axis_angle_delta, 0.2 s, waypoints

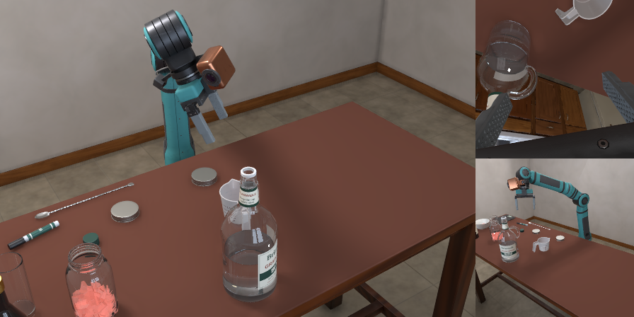R 367 -564 1258, 42 0 -91, -1 100 0, 104. Camera 694 -1659 1892, -21 82 -53, 97 23 -2

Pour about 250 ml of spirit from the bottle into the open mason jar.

position: 0.7 -5.1 -2.4; rotation: -0.04 -1.00 0.00 13.5
